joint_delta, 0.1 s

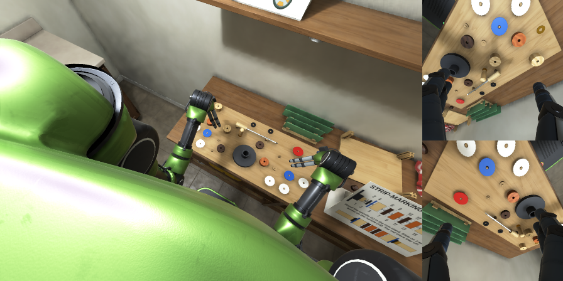R joints 7 -6 122 -9 -74 -141, 502 -252 271, 20 24 -95, -77 64 0, 126, tips 0 -75 146, 12 74 147, -12 74 147. L joints 6 -6 122 -10 -74 -140, 502 250 272, 20 -23 -95, 76 65 0, 126, tips 0 75 145, 12 -74 147, -12 -74 147. Torso joints 810. Base. Camera 84 30 982, 35 20 -91, 50 -87 0

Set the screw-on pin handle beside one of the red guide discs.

R500497493500510502500i500500500m500500500 L500496493499511502500 T475 B500500500
